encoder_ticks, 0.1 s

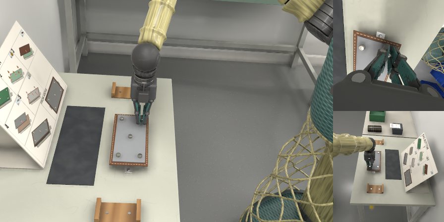R joints 127 46 29 111 105 52 -18, 682 -332 50, 1 0 -100, -90 43 -1, 7. Torso joints 637. Base. Camera 1141 586 918, -40 -66 -63, -89 45 9
3494,2577,2377,3312,3245,2645,1840,7,637,0,0,2048

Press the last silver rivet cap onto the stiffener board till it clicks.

3478,2573,2376,3306,3241,2634,1840,0,636,0,0,2048
